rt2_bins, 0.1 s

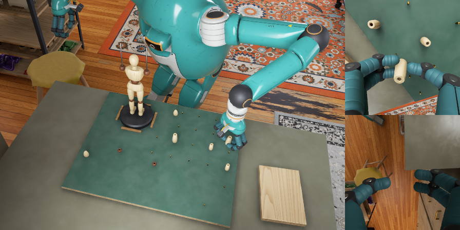R 423 -198 256, 1 0 -100, 86 51 1, 35, tips 0 -27 129, 12 26 131, -12 25 131. L 268 481 65, 0 1 -100, -2 -100 -1, 10, tips 0 14 129, 12 -13 130, -12 -13 131. Base. Camera 940 777 990, -51 -42 -75, -68 73 5

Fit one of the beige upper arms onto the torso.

0 128 128 128 128 128 128 184 128 128 128 128 128 128 128 128 128 131 117 142 128 128 122 255 128 128 128 128 128 128 128 128 128 128 128 128
